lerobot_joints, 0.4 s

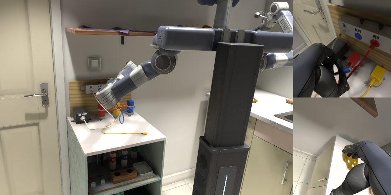R joints 92 101 -42 90 100 -100 7, 373 -438 538, 0 0 -100, 100 0 0, 96, tips 15 -12 123, 21 106 124, 4 106 125, -13 107 122, -28 104 102. L joints 64 54 -80 98 14 -86 105, 551 370 206, 41 -12 -90, -29 -96 0, 1, tips 18 -35 106, 18 -57 108, 6 -45 62, -10 -43 56, -22 -42 51. Torso joints 709. Base. Camera -857 519 640, 92 -24 -31, -23 -97 6
{"right_j1.pos": 92.5, "right_j2.pos": 100.7, "right_j3.pos": -42.0, "right_j4.pos": 90.3, "right_j5.pos": 100.3, "right_j6.pos": -100.2, "right_j7.pos": 6.7, "right_grip.pos": 100, "right_thumb_x.pos": 15.0, "right_thumb_y.pos": -12.0, "right_thumb_z.pos": 123.1, "right_index_x.pos": 21.1, "right_index_y.pos": 105.6, "right_index_z.pos": 124.2, "right_middle_x.pos": 3.9, "right_middle_y.pos": 106.3, "right_middle_z.pos": 125.3, "right_ring_x.pos": -12.5, "right_ring_y.pos": 106.7, "right_ring_z.pos": 121.6, "right_little_x.pos": -28.1, "right_little_y.pos": 104.4, "right_little_z.pos": 102.2, "left_j1.pos": 64.3, "left_j2.pos": 53.7, "left_j3.pos": -80.0, "left_j4.pos": 98.1, "left_j5.pos": 13.6, "left_j6.pos": -85.8, "left_j7.pos": 105.2, "left_grip.pos": 1, "left_thumb_x.pos": 17.6, "left_thumb_y.pos": -35.2, "left_thumb_z.pos": 105.7, "left_index_x.pos": 18.5, "left_index_y.pos": -57.1, "left_index_z.pos": 107.7, "left_middle_x.pos": 6.2, "left_middle_y.pos": -45.4, "left_middle_z.pos": 62.4, "left_ring_x.pos": -9.9, "left_ring_y.pos": -43.1, "left_ring_z.pos": 55.8, "left_little_x.pos": -21.9, "left_little_y.pos": -42.2, "left_little_z.pos": 50.9, "t1.pos": 709.3, "forward.pos": 0.0, "left.pos": 0.0, "turn_left.pos": 0.0}

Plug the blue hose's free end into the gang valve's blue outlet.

{"right_j1.pos": 92.5, "right_j2.pos": 100.8, "right_j3.pos": -41.9, "right_j4.pos": 90.2, "right_j5.pos": 100.3, "right_j6.pos": -100.3, "right_j7.pos": 6.7, "right_grip.pos": 100, "right_thumb_x.pos": 14.9, "right_thumb_y.pos": -12.0, "right_thumb_z.pos": 123.1, "right_index_x.pos": 21.1, "right_index_y.pos": 105.6, "right_index_z.pos": 124.3, "right_middle_x.pos": 3.9, "right_middle_y.pos": 106.3, "right_middle_z.pos": 125.3, "right_ring_x.pos": -12.6, "right_ring_y.pos": 106.7, "right_ring_z.pos": 121.6, "right_little_x.pos": -28.1, "right_little_y.pos": 104.3, "right_little_z.pos": 102.2, "left_j1.pos": 47.8, "left_j2.pos": 59.6, "left_j3.pos": -68.7, "left_j4.pos": 73.7, "left_j5.pos": 16.4, "left_j6.pos": -96.8, "left_j7.pos": 117.3, "left_grip.pos": 0, "left_thumb_x.pos": 19.2, "left_thumb_y.pos": -46.1, "left_thumb_z.pos": 100.5, "left_index_x.pos": 20.4, "left_index_y.pos": -47.3, "left_index_z.pos": 101.8, "left_middle_x.pos": 6.3, "left_middle_y.pos": -44.6, "left_middle_z.pos": 62.9, "left_ring_x.pos": -10.2, "left_ring_y.pos": -42.5, "left_ring_z.pos": 56.0, "left_little_x.pos": -21.4, "left_little_y.pos": -41.8, "left_little_z.pos": 51.2, "t1.pos": 708.7, "forward.pos": 0.1, "left.pos": 0.0, "turn_left.pos": 0.0}
